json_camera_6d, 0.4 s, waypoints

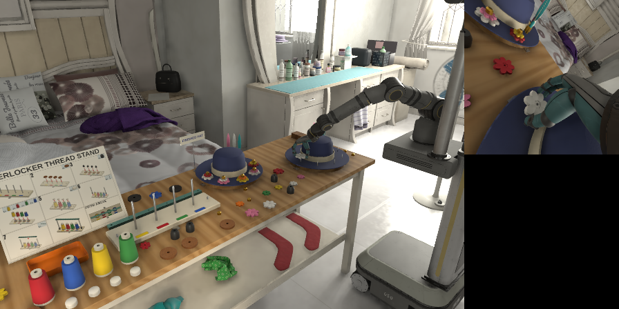R 343 2 1751, 2 91 40, -78 -24 58, 50, tips 12 7 105, 20 69 105, 5 69 105. Base. Camera 784, -2 -91 -40
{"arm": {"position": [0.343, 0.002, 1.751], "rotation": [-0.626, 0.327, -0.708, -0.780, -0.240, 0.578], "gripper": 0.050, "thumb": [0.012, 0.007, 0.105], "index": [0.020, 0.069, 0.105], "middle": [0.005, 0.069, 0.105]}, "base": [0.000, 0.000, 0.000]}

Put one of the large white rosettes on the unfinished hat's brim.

{"arm": {"position": [0.344, 0.013, 1.755], "rotation": [-0.626, 0.327, -0.709, -0.780, -0.240, 0.578], "gripper": 0.035, "thumb": [0.013, 0.020, 0.104], "index": [0.020, 0.063, 0.105], "middle": [0.005, 0.062, 0.103]}, "base": [0.000, 0.000, 0.000]}
